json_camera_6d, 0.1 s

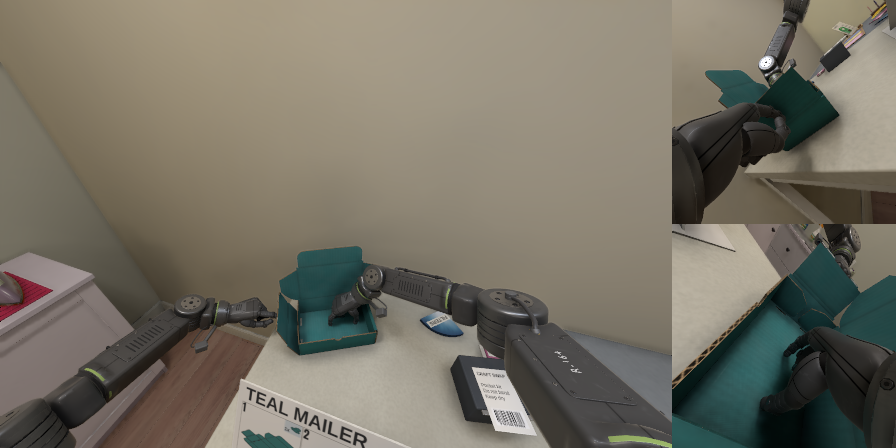R 21 304 692, -1 83 56, -100 4 -7, 43, tips 13 1 104, 13 77 105, 5 36 62, -8 34 55, -18 33 50. L -197 288 646, 49 64 59, -83 55 8, 0, tips 27 -66 79, 24 -90 103, 4 -34 54, -9 -31 49, -19 -32 46. Base. Camera 1450, 0 -83 -55
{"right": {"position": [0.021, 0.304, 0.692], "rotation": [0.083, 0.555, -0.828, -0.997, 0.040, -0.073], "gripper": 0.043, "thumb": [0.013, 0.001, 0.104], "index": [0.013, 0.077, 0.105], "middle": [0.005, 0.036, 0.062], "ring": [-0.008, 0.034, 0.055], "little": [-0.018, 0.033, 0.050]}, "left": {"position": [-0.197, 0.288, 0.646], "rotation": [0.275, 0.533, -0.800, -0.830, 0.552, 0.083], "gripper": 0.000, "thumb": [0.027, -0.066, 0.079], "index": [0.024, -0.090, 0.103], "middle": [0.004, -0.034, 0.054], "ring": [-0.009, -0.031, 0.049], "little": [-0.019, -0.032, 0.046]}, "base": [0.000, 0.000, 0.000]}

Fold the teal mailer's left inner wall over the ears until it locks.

{"right": {"position": [0.023, 0.312, 0.697], "rotation": [0.084, 0.553, -0.829, -0.996, 0.053, -0.065], "gripper": 0.036, "thumb": [0.012, 0.004, 0.105], "index": [0.013, 0.068, 0.106], "middle": [0.005, 0.036, 0.062], "ring": [-0.009, 0.034, 0.055], "little": [-0.017, 0.033, 0.050]}, "left": {"position": [-0.160, 0.267, 0.636], "rotation": [0.283, 0.530, -0.800, -0.901, 0.432, -0.033], "gripper": 0.000, "thumb": [0.027, -0.066, 0.079], "index": [0.025, -0.093, 0.102], "middle": [0.004, -0.034, 0.054], "ring": [-0.009, -0.031, 0.049], "little": [-0.019, -0.032, 0.046]}, "base": [0.000, 0.000, 0.000]}
